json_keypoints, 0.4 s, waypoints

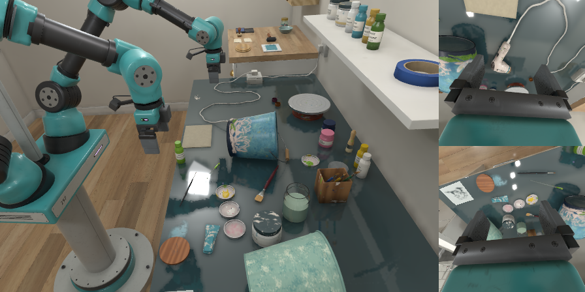R 555 -184 1069, 0 0 -100, 0 100 0, 94. L 661 350 1021, 0 0 -100, 0 100 0, 94. Camera 799 -784 1490, -10 80 -60, 99 8 -6
{"right": {"points": [554.7, -184.5, 1188.8, 554.7, -241.5, 1068.8, 554.7, -127.5, 1068.8]}, "left": {"points": [661.0, 349.9, 1140.7, 661.1, 406.9, 1020.7, 661.0, 292.9, 1020.7]}}

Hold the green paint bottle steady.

{"right": {"points": [553.1, -177.4, 1185.9, 550.3, -231.3, 1065.9, 555.9, -123.4, 1065.9]}, "left": {"points": [656.6, 349.5, 1136.5, 649.8, 399.7, 1013.7, 656.8, 286.1, 1019.8]}}
